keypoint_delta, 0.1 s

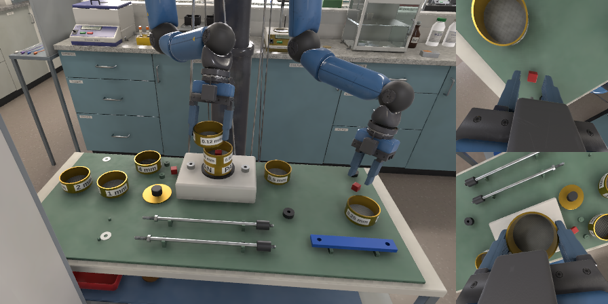R -39 364 629, -10 91 -41, -97 0 25, 75. L 375 486 624, -16 98 -13, -64 0 77, 38. Base. Camera 547, 1 56 83, 100 -2 0

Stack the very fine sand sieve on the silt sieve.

R522504511491500503510500497 L500500500 B500500500
